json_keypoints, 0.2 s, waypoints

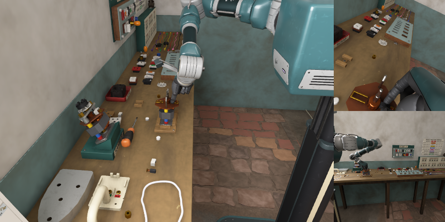R 409 -190 910, 26 -6 -96, -5 -100 5, 0, tips 15 37 123, 16 55 125, 6 45 63, -10 43 56, -22 42 50. Base. Camera 346 686 1375, 9 -86 -51, -99 -10 0
{"arm": {"points": [378.2, -183.2, 1025.6, 409.9, -180.2, 909.4, 408.9, -200.2, 910.4], "thumb": [15.2, 36.9, 123.4], "index": [16.3, 55.2, 124.6], "middle": [6.3, 44.9, 62.7], "ring": [-9.9, 42.5, 55.8], "little": [-22.0, 42.0, 50.4]}, "base": [0.0, 0.0, 0.000]}

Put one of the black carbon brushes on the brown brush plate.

{"arm": {"points": [378.4, -184.1, 1023.8, 410.1, -180.1, 907.7, 409.3, -200.0, 908.5], "thumb": [16.2, 45.5, 120.5], "index": [17.6, 46.7, 121.4], "middle": [6.2, 44.9, 62.6], "ring": [-10.1, 42.3, 56.1], "little": [-21.5, 41.6, 50.7]}, "base": [0.0, 0.5, 0.000]}
